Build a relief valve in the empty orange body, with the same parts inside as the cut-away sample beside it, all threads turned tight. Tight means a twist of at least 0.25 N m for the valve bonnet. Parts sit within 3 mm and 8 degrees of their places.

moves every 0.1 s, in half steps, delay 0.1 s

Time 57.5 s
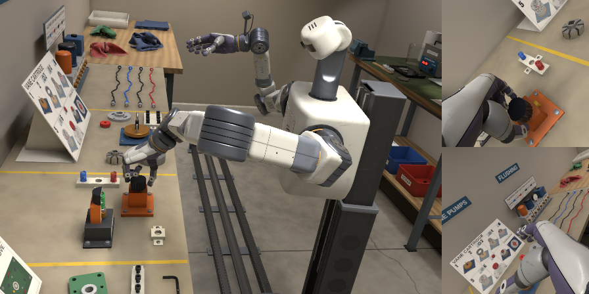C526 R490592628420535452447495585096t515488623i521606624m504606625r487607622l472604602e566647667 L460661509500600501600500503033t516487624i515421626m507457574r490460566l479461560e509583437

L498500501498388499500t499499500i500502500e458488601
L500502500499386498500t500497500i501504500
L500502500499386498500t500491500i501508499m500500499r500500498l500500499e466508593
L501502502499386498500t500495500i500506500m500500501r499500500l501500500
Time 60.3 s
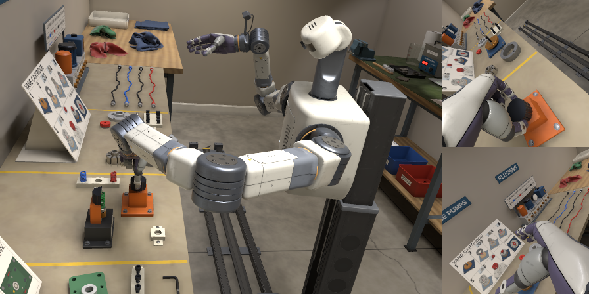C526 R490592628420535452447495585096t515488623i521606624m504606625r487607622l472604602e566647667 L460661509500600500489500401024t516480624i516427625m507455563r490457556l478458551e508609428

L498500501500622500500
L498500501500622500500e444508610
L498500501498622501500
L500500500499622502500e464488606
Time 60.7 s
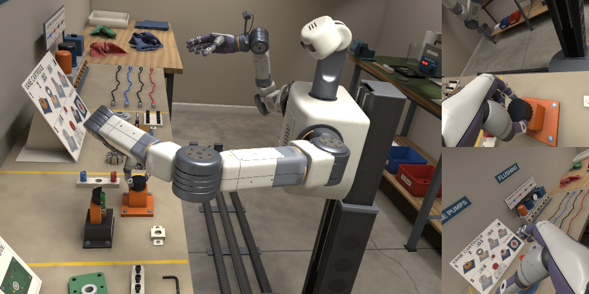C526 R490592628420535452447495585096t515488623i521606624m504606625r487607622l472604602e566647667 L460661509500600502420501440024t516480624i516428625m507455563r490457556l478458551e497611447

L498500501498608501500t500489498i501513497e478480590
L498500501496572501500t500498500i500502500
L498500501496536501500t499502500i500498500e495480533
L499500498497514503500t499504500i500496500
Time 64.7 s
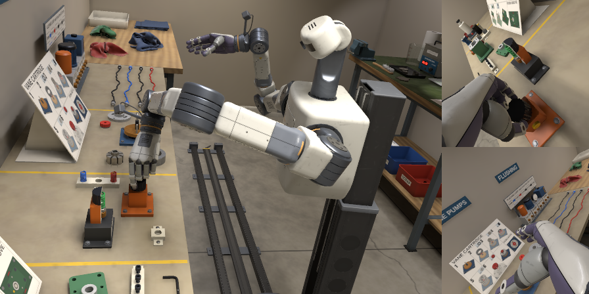C526 R489592628420535452447495585096t515488623i521606624m504606625r487607622l472604602e566647667 L459661509500600500510500600024t515481624i516426625m507456574r490459566l479461560e498586466

L502502499500598500500m500500497r500500497l501499497e520476445
L502500499500620500500t502467489i504533488m500500497r500500497
L502500499500622500500m500500497l500500498e533482412
L499500498500622500500m500500497r500500497l500500498
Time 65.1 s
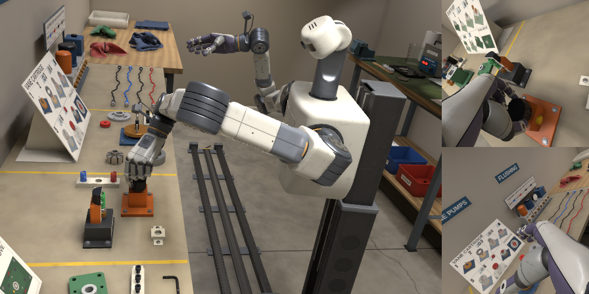C526 R490592629420535452447495585096t515488623i521606624m504606625r487607622l472604602e566647667 L460661509500600500568500573022t517479624i515427625m507456569r490459561l479460556e502582452

L501500498500622500500e543504396
L501500498501624502500m500500497r500499497l500499498
L501500498501616502500e547518403
L501500498501606502500t500468489m500500497r499499498l500499498
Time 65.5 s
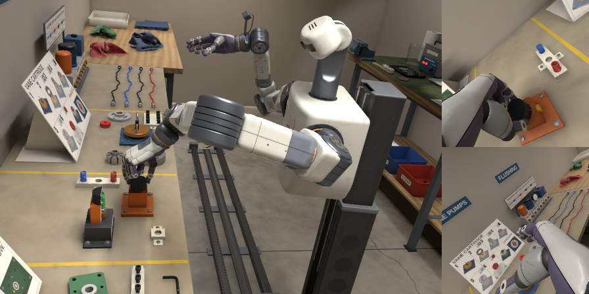C526 R490592628420535452447495585096t515488623i521606624m504606625r487607622l472604602e566647667 L460662509500600500600500500022t518479624i514427625m507456566r490459558l479460553e511584433

L499502498500594500500e534504451
L499502498502586499500
L499500496502578501500t499468489m500499499r500499499l500499499
L498500499502574501500e506546469
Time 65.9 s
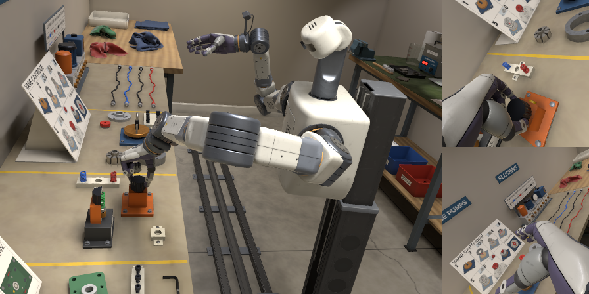C526 R490592628420535452447495585096t515488623i521606624m504606625r487607622l472604602e566647667 L460662509501600500581499441022t517479624i514427625m507456564r490458557l478459552e516587425

L498500499501574502500e496576470
L498500499502576501500e489598476
L496500499502580501500e484606488
L496500499502584499500e474606510
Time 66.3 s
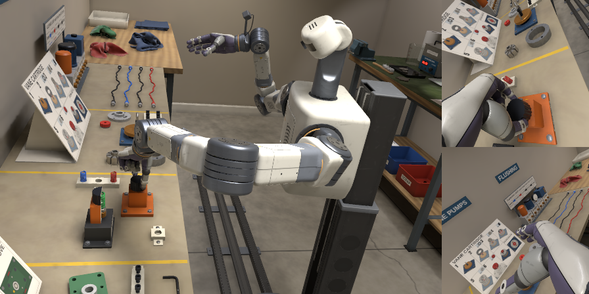C526 R490592628420535452447495585096t515488623i521606624m504606625r487607622l472604602e566647667 L460662509500600500542500409023t517479624i515427625m507455563r490458556l478458551e514603420

L496500499500598500500
L496500499500612500500t498468489i505533488
L496500499500622500500
L496500501502616499500
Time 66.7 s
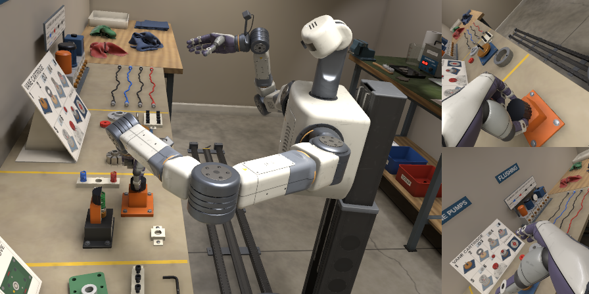C526 R490592628420535452447495585096t515488623i521606624m504606625r487607622l472604602e566647667 L460662509500600499474499403023t517479624i514427625m507455563r490458556l478458551e505615431

L496500501502594499500
L497500503502566499500e471494558
L499500502500536500500
Lt493468489i506534488
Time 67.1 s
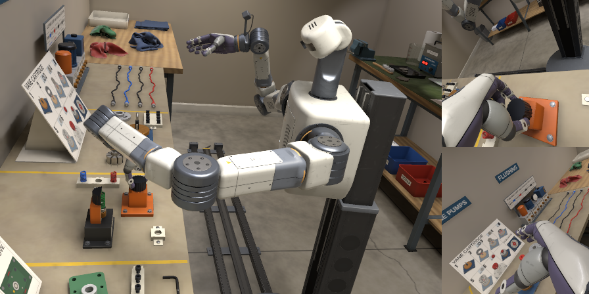C526 R490592628420535452447495585096t515488623i521606624m504606625r487607622l472604602e566647667 L460662509500600501426500432022t520479624i514428625m507455563r490458556l478458551e499616442

hold
hold
L500500500500508500500t492468489
L500500500500532500500
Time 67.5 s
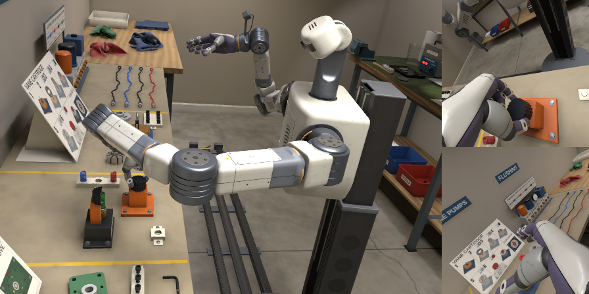C526 R490592628420535452447495585096t515488623i521606624m504606625r487607622l472604602e566647667 L460662509500600500424500435022t520479624i514428625m507455563r490458556l478458551e499616443

L500500500500556500500
L499498502500546500500
L499498502500522500500t491468489
hold
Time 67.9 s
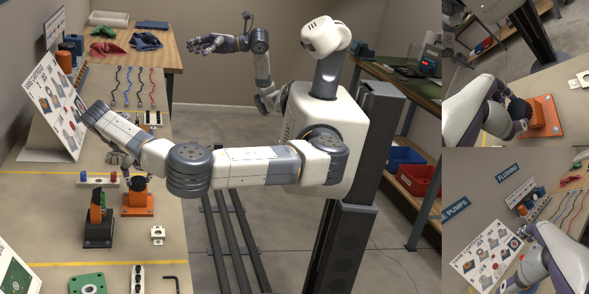C526 R489592628420535452447495585096t515488623i521606624m504606625r487607622l472604602e566647667 L460662509500600500410500456022t519479624i514427625m507455563r490458556l478458551e496616449

hold
L500500500
L500500500500500500500t495484496i503519496
L500500500500492500500t501500500i500501500
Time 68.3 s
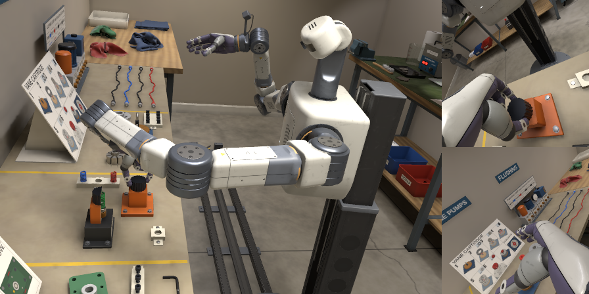C526 R490592628420535452447495585096t515488623i521606624m504606625r487607622l472604602e566647667 L460662509500600501410500456023t519479624i514427625m507455563r490458556l478458551e496616449

L500500500500490500500t500502500i500498500
Lt500504500i500496500
Lt498509500i500492500m500501503r500501502l500501501
L500500500500500500500t497509500i501492500m500500506r500503503l500500503
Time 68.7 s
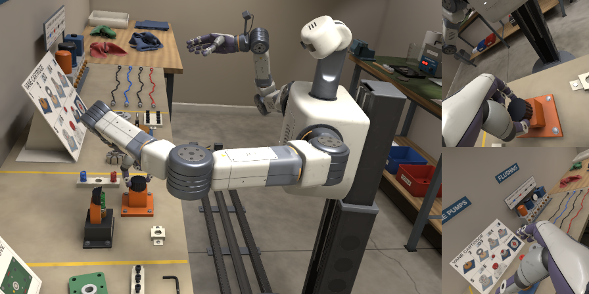C526 R490592628420535452447495585096t515488623i521606624m504606625r487607622l472604602e566647667 L460662509500600501413500451030t519484624i514422625m507456564r490458557l478458551e497616448

Lt497505500i501496500m500500506r500501506l500501504
L500498500t497501500i501500500m500500506r500501504l501503504
L500484500t498499500m500501505r500500503l501502505
L501470498500498500500t499500500i501500500m500501504r500500502
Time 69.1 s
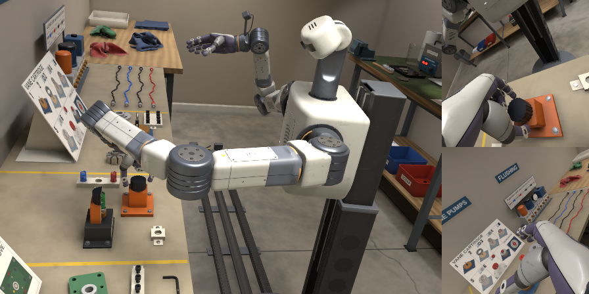C526 R490592628420535452447495585096t515488623i521606624m504606625r487607622l472604602e566647667 L460661509500600501413500451037t515489624i515418625m507456572r490460562l479461557e497616448

L510456485500490500500i500499500r500500502
L518450468500480500500t500502500i500498500r500500502l500500502e523472448
L526450451500472500500r500500502
L530452444500466500500t500503500i500497500r500500502
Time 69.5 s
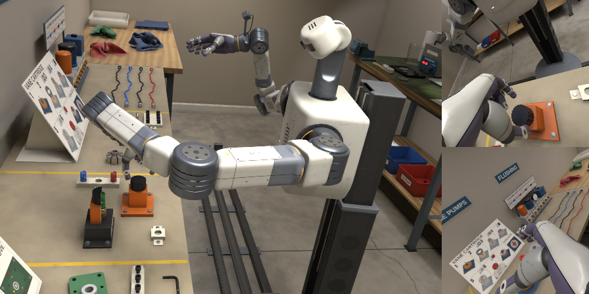C526 R490592628420535452447495585096t515488623i521606624m504606625r487607622l472604602e566647667 L463651504500600500419500441038t515490624i515417625m507457574r490460565l478461560e500611440

L534456443500464500500
L532456443500462500500t500504500i500497500
L532456443499464498500t500503500
L532456443499464498500t500503500i500497500
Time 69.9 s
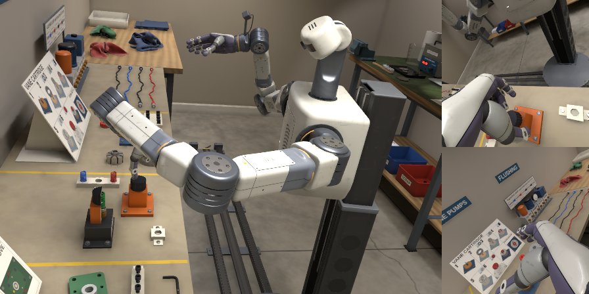C526 R490592628420535452447495585096t515488623i521606624m504606625r487607622l472604602e566647667 L469642492499600500436500423043t515493624i515414625m507457574r490460566l478461560e510609424

L530458446500466500500e557484438
L528464451500470500500t500502500i500498500e554484447
L521474463502478499500
L512484478501486498500
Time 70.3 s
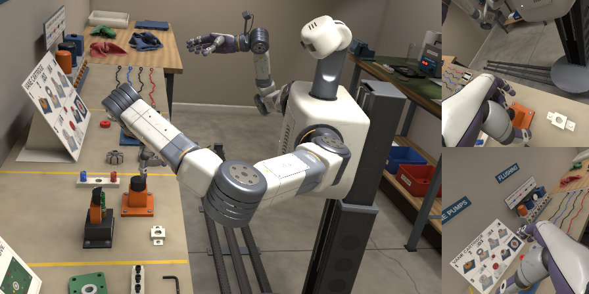C526 R490592628420535452447495585096t515488623i521606624m504606625r487607622l472604602e566647667 L475635482499600500454500411047t515495624i515411625m507457574r490460566l478461560e521606413

hold
L499498498
hold
hold
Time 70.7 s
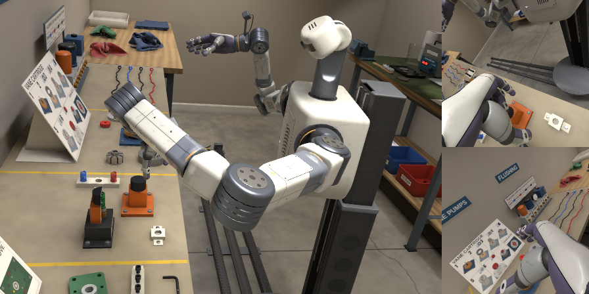C526 R490592628420535452447495585096t515488623i521606624m504606625r487607622l472604602e566647667 L475634481500600501456501410047t515496624i515411625m507457574r490460566l478461560e522606412

hold
hold
hold
hold
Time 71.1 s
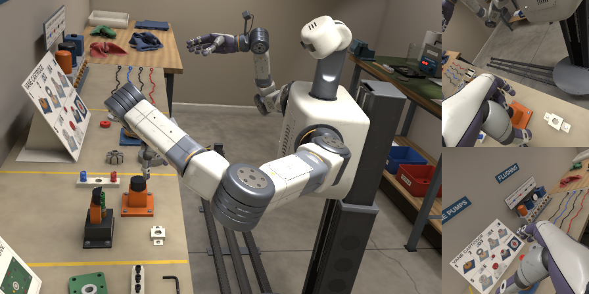C526 R490592628420535452447495585096t515488623i521606624m504606625r487607622l472604602e566647667 L475634481500600501456501410047t515496624i515411625m507457574r490460566l478461560e522606412

hold
hold
hold
hold
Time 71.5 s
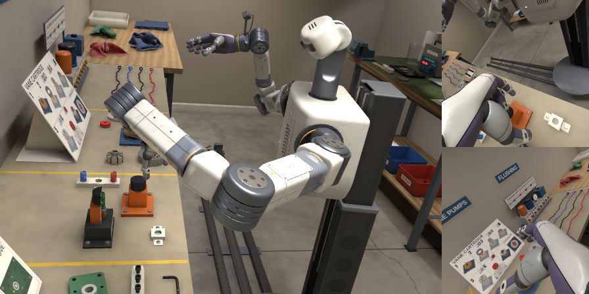C526 R490592628420535452447495585096t515488623i521606624m504606625r487607622l472604602e566647667 L475634481500600501456501410047t515496624i515411625m507457574r490460566l478461560e522606412

done
